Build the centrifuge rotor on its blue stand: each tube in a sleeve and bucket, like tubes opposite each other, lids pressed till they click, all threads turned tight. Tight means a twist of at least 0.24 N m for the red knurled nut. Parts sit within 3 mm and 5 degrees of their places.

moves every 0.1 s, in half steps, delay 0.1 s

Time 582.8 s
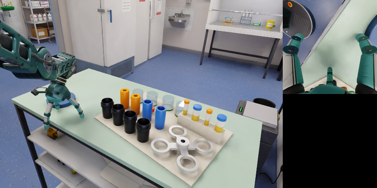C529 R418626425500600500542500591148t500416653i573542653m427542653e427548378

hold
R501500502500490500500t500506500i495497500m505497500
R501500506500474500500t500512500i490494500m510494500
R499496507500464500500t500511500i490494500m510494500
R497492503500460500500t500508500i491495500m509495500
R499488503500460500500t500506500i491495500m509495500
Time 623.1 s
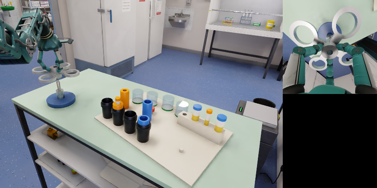C529 R402587464502600499493499400038t500471651i524514652m479512650e413539383

R500518500i482480489m519479486
R499518498i482480489m519479486
R499520498i482480489m518479486
R499520498i482480489m518479486
R499528498i482480489m518479486
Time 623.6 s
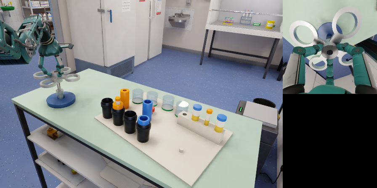C529 R402593464503600499493499400037t500471651i524514652m479512650e413539382

R500546500t500527487i482480489m518479486
R500552500t500526488i482480489m518479486
R500538500i482480489m518479486
R500522500t500515494i489490495m512490493
R500506500500498500500t500501500i499499500m501499500
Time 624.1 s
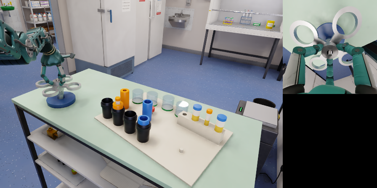C529 R402604464503600499493499400038t500471651i525514652m479512650e413539382

Rt500499500i501500500m499500500
R500502500500498500500t500499500m499501500
R500502500t500499499i501501499m499501499
Rt500498500i501501500m498501500
Rt500493501i506504500m492505501
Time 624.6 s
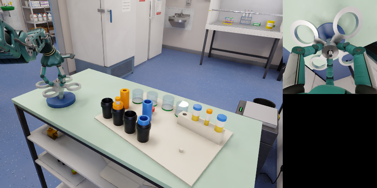C529 R402604464503600499495499400044t500468651i527516652m477513650e413539383

Rt500494501i507504500m492505502
Rt500495501i505503500m493504502
R500502500t500497501m496502501
Rt500497501
Rt500496501
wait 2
R502486499
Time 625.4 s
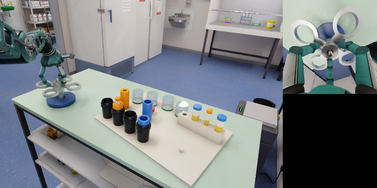C529 R402604464503600500495500400060t500461652i533519652m468519652e413539382

R504468498
R514446498500502500500t500501500
R531432495500506500500t500502500i499500501
R557438491498512501500t500504499i496498499m504498499
R580454487498516501500t500502500i499499500m500500501
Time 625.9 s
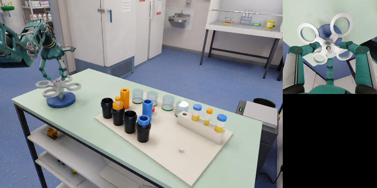C529 R406592463503600500492500400060t500461653i533519652m468519652e417542381

R594474485501520502500m499500500
R600492485501520502500i500500501m499500500
R602502484498520501500i500500501
R604508483498520501500
R604510483500522500500
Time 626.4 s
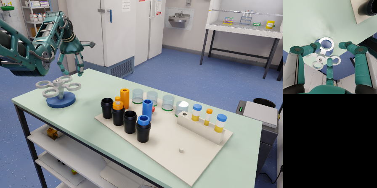C529 R433587459501600499473500404058t500463653i532518653m468518652e429547378

R602512484500522500500
R602510484500520500500
R604512483500520500500
R602512484502522499500
R603514486502522499500
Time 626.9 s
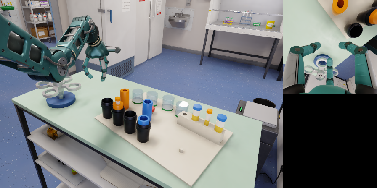C529 R461591454500600500455500411057t500463653i532518653m468518652e442549376

R600518485500520500500
R594522485500518500500
R570524489502514499500
R541524493501508497500
R516514497499504498500
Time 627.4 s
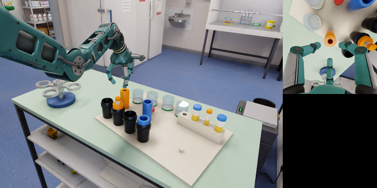C529 R484597451499600500441500420057t500463653i532518653m468518652e452547375

R502504499
hold
hold
hold
hold
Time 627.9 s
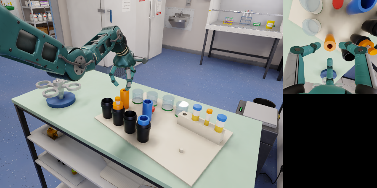C529 R485598451500600500440500420057t500463653i532518653m468518652e452546375

R500510500
R500522500
R500534500
R500540500
R500534500502498499500
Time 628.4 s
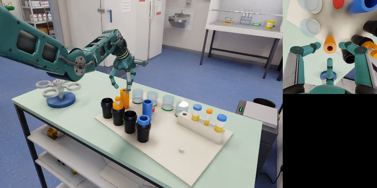C529 R486603451500600500440500420057t500463653i532518653m468518652e452546375

R500522500t500503500i497498500m502499501
Rt500509500i492495500m506496501
R500502500500502500500t500513500i489493500m510494501
Rt500506499i498499499m505497499
Rt500505498i493496497m507496497
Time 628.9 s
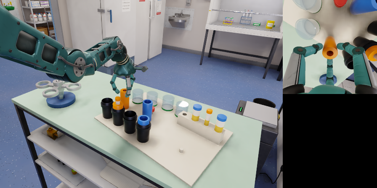C529 R486607451500600500440500420040t500473653i524514653m475514653e452547375

Rt500507497i488493495m510494496
Rt500508497i487493495m510494496
Rt500508497m510494496
Ri488493495
Rm511494496
Rt500508497i487492495
hold
R498498501t500509497m511494495
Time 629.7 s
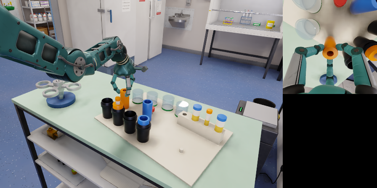C529 R486607451500600500440500420037t500474652i523513652m477513652e452547375

Ri487492494m512494495
Ri486491494
Rm512493495
hold
R500492500t500510496i485490493m513493494
R500478500t500511496i484490493m514492494
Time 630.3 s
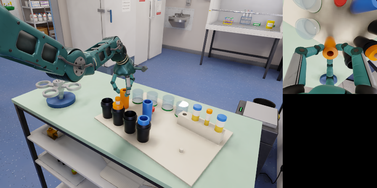C529 R485607451500600500440500420036t500474652i523513652m477513652e452547375

R499454498i484490492
R498430496i484490492
R492416491500502500500t500511496i483489492m515492494
R483416481498504501500i483489492
R470430467498506501500i483489492
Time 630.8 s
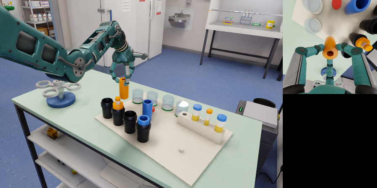C529 R484589449501600500439501421036t500474652i523513652m477513652e451548374

R459450455498510501500
R449472443498512501500
R442488436498514501500
R449500443496512502500
R466506462496508502500
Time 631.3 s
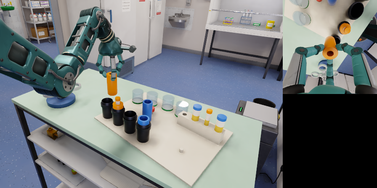C529 R470581434500600500431500428036t500474652i523513652m477513652e444558367

R483508481498504501500
R492508492i483489492
Ri483489492
Ri483489492m515492494
Ri483489492m515492494
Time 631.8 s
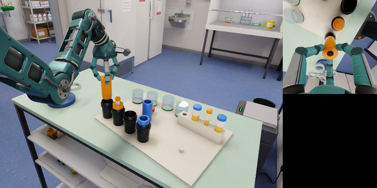C529 R468583432500600500430500429036t500474652i523513652m477513652e442560365

Ri483489492m515492494
Ri484489492m515492493
R496502500498500494500i484489492m515492493
R488510503494500481500i484489492m515492494
R482516503493500475500i484489492m515493494
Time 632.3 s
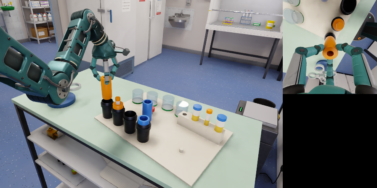C529 R467584432506600497430502429036t500474652i523513652m477513652e440560365

R482518503494500476500i484489492m515493494
R488514503497500484500i484488492
R494508501i484488492m515493494
R496504500i484488492m515493494
R492500501i484488492m515493494
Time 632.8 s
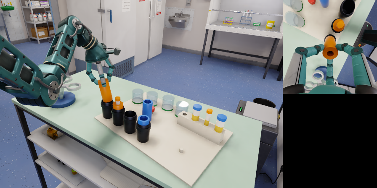C529 R465587432518598495430509429036t500474652i523513652m477513652e435561364

R494500501502500504500i484488492m515493494
R502500499502500510500i484488492m515493494
R512504497503500516500i484488492m515493494
R518504497506500519500i484488492m515493494
R520508496505500517500i484488492m515493493
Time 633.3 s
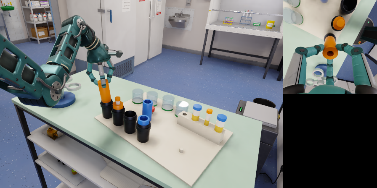C529 R465588432508600497430504429036t500474652i523513652m477513652e438562364

R517514495505500515500i484488492m515493493
R511522495503500512500i484488492m515493494
R504532498i484488492m515493494
R502546499i484488492m515493494
R500560500i484488492m515493494
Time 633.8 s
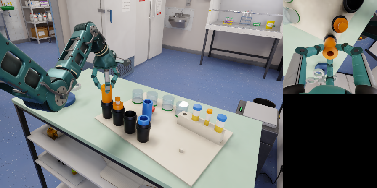C529 R468596432500600499430499429036t500474652i523513652m477513652e441564360

R500558500i484488492m515493494
R500544500i484488492m515493494
R500526500t500506498i492494496m508496497
R500512500500498500500t500499500i499500500m501500500
Ri501500500m499500500
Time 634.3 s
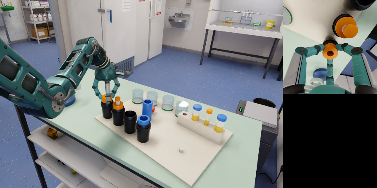C529 R468605432500600500430499429037t500473652i524514652m477513652e440565358

R501504497500498500500t500499500i501501500m498501500
Rt500498500i501501500m498501500
R500500500t500497500i502501500m498501500
Rt500492500i507504500m493504500
Rm492505500
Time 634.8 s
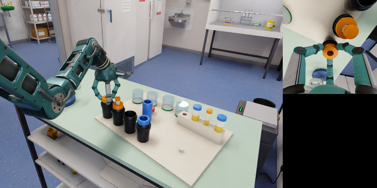C529 R468606432500600500431499428047t500468652i527516653m473516652e440566357

Rm495503500
R500498500
R500484500t500499500
R502464499
R506438499
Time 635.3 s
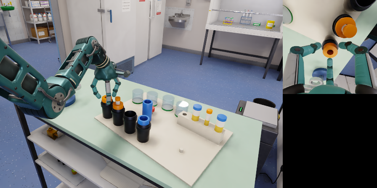C529 R468602432500600500431500428057t500463652i532519653m468519652e441565358

R513422499500502500500
R529430496500504500500
R550452494498506501500
R573480492498508501500
R591502489500510500500
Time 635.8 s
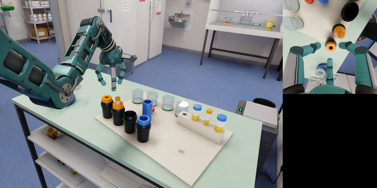C529 R479587430500600500427499431058t500463652i532519653m468519652e447560363

R599520488500510500500
R599530488502510499500
R595536487502512499500
R591536489502512499500
R572526491501508497500
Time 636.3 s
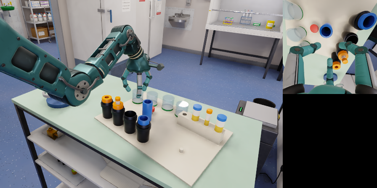C529 R505595427499600500421499439058t500463652i532519653m468519652e459556362

R550518494501504497500
R525508498
R506502499500502500500
hold
hold
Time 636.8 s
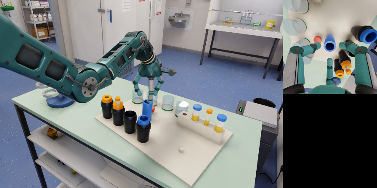C529 R512598426499600500419499441058t500463652i532519653m468519652e463554362

R498510501
R498522501499500498500
R500534500
R500540500
R498534501500498500500
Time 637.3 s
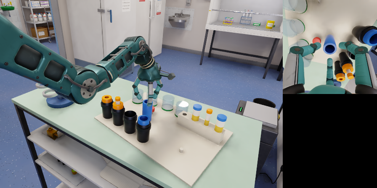C529 R512604426500600500419500441058t500463652i532519653m468519652e462555361

R498522501t500502500i497498500m502499500
R500510500t500507500i493496500m507496500
Rt500511500i489494500m510494500
R500500500502502499500t500511500i490494500m510494500
R500500500t500502500i495497499m504498499
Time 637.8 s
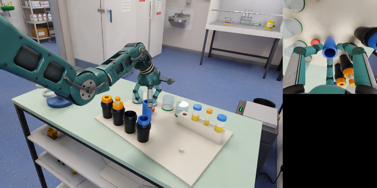C529 R512607426500600500419500441039t500472653i524514653m476514653e462556361

Rt500505497i491495495m508496496
Rt500510495i485491492m513492493
Rt500511496
Rt500509497i488493495m511494496
R500496500t500511496i486492493m513492494
R500484500i485491493
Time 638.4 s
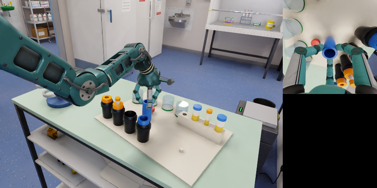C529 R512607426500600500419500441037t500473652i523513652m477513652e461556361

R500468500
R499442498
R496420495
R487414486498496501500
R475420474498494501500
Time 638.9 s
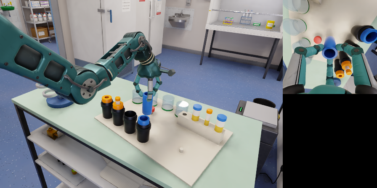C529 R511593426501600501419501441037t500473652i523513652m477513651e462555362

R463440459500492500500
R451462447500490500500
R443482440498488501500
R442494436498488501500
R457504451499490503500
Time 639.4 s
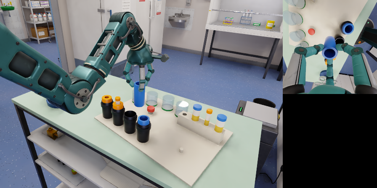C529 R499581413501600501425502434037t500473652i523513652m477513651e456564354

R475510472
R488508488498498501500
R494506496498498501500
hold
hold
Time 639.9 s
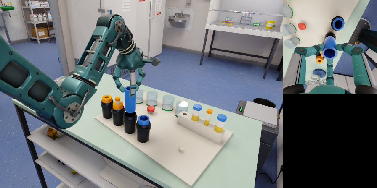C529 R494582407501600501428501431037t500473652i523513652m477513651e454566351

hold
R507508497504500514500
R517516495507500525500i486490494m513491494
R519518494507500525500i486490494m513491494
R515518495506500519500i486490494m513491494
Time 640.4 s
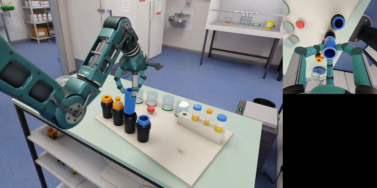C529 R496585406489599503428494431037t500473652i523513652m477513651e459565349

R509512496505500511500i486490493m513491494
R504504498i486490493m513491494
R504502498i486490493m513491494
R507502497499500498500i486490493m513491494
R504502498499500492500i486490493m513491494
